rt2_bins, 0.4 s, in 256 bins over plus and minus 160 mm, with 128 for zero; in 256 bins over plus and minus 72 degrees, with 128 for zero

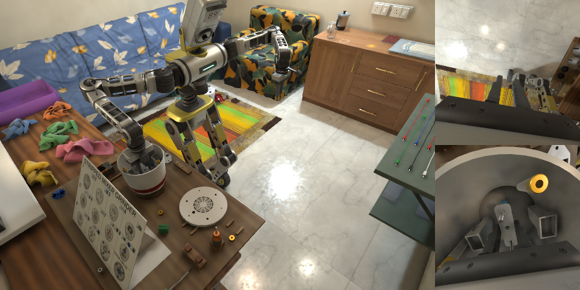R 189 -495 133, -1 0 -100, 1 100 0, 29. L 342 303 209, 0 0 -100, 0 -100 0, 23. Base. Camera 951 -807 927, -53 53 -67, 73 68 -3

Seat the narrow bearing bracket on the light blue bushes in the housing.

0 128 128 109 128 128 128 211 128 128 128 128 128 128 202 128 128 128
